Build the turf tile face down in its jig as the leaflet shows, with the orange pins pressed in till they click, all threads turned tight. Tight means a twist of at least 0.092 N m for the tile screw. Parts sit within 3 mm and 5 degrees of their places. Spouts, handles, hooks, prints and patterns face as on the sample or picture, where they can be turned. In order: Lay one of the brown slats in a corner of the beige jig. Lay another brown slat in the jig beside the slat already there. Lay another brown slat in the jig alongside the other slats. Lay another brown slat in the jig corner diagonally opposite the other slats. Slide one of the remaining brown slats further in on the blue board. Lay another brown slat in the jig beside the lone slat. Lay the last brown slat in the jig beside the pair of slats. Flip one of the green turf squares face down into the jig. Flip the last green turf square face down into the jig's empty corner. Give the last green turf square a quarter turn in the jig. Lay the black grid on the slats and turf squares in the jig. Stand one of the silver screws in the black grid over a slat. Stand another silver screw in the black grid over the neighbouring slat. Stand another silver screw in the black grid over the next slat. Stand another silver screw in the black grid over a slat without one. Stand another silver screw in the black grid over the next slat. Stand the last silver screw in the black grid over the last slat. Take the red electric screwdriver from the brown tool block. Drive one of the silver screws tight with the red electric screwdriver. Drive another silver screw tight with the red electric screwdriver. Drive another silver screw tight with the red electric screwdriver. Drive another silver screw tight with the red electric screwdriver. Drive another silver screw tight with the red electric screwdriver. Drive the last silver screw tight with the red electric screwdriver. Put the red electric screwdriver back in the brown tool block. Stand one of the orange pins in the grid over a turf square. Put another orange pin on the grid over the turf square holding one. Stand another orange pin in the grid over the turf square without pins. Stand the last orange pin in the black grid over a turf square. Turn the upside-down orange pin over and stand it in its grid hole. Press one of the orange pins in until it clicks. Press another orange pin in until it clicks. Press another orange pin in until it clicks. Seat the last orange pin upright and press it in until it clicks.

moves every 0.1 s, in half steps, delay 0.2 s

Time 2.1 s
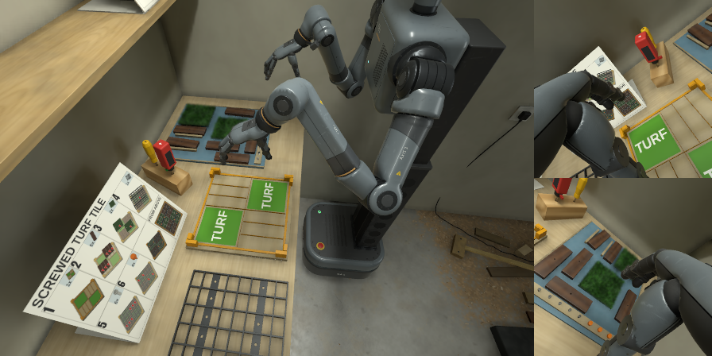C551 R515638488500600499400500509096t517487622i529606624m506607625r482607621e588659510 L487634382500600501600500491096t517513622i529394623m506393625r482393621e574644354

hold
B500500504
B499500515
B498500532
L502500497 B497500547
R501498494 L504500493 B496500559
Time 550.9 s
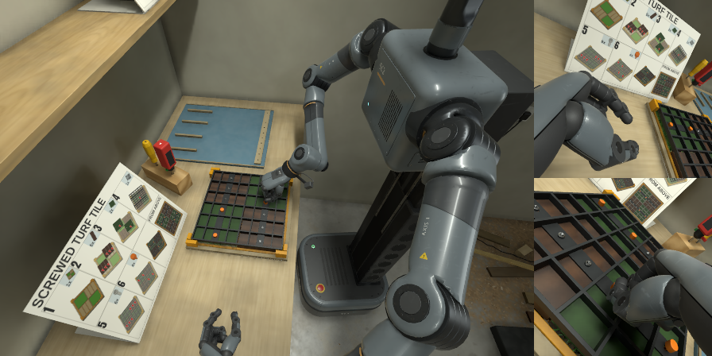C551 R506707393493600497402492484000t537566600i525545561m506540565r487537560e547640486 L477679289512540591598482495011t517473623i525435625m506456575r487460567e562612276

R500538504t500498505
R500538504t500498506
Rt500497507
Rt500497509i500499500
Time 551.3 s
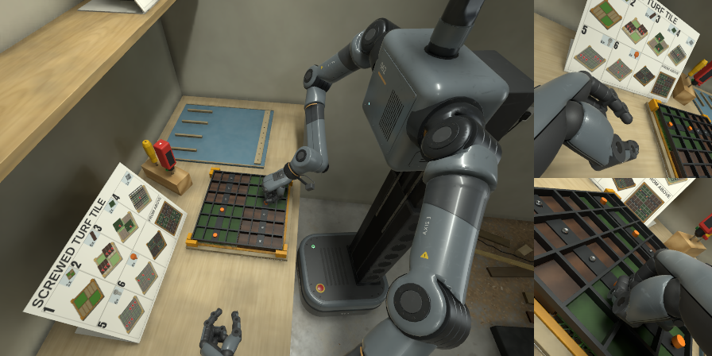C551 R507710393491600496402491484000t537567596i525545560m506540565r487537559e547640486 L477679289512540591598482495011t517473623i525435625m506456575r487460567e562612276

Rt500496510
Rt500495511
R497530505t500494512
R497518505t500493513
R498504503t500492514
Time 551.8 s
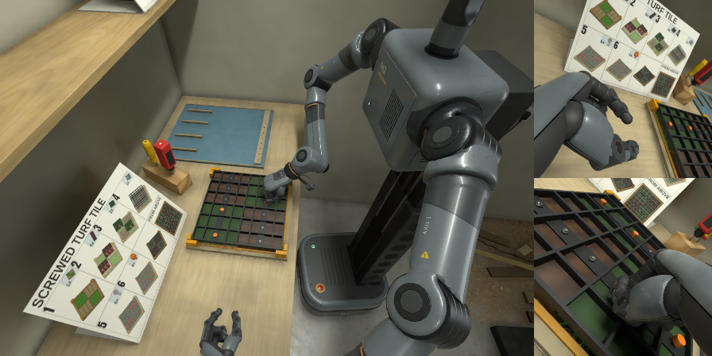C551 R507709393491599495402490484000t537568597i525545560m506540565r487537559e547641486 L477679289512540591598482495011t517473623i525435625m506456575r487460567e562612276

R498488503t499491512i500499499
R503480515t499492510
R508478539i500499499e502474533
R511482562t499497503e509464552
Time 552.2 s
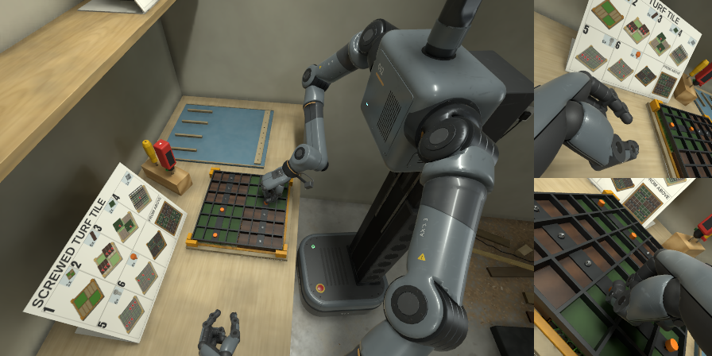C551 R506706394493600497402493484000t537562607i525545561m506540565r487537559e547640487 L476680288512540591598482495011t517473623i525435625m506456575r487460567e562612276

R509488577t500504496i500499499e522456561 L501498503
R509494581t501505495e530454564
R507494580t501506495i500499499e532450560
R507496568i500499499e528454548
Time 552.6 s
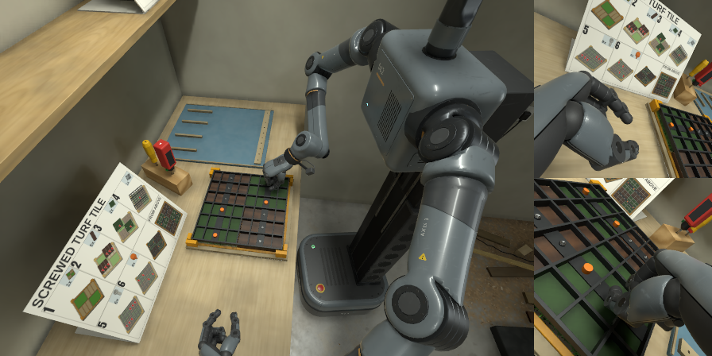C551 R508703407494600498401494484000t537559610i525545560m506540565r487537559e549633497 L476679288512540591598482495011t517473623i525435625m506456575r487460567e562612276

R506496550
R505498528i500498499
R500500512i500499500
Ri500499500
